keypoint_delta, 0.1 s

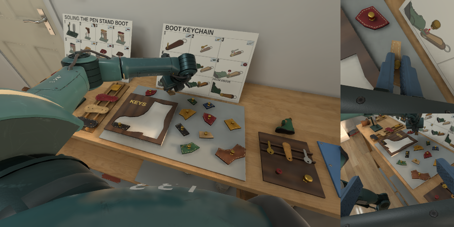R 354 132 18, -67 36 65, 69 -3 72, 110. L -6 428 555, -29 82 50, 87 0 50, 10. Base. Head 32 47. Camera 504, 0 73 68, 100 0 0

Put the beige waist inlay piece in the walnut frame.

R500500500 L471491476524500503537500522
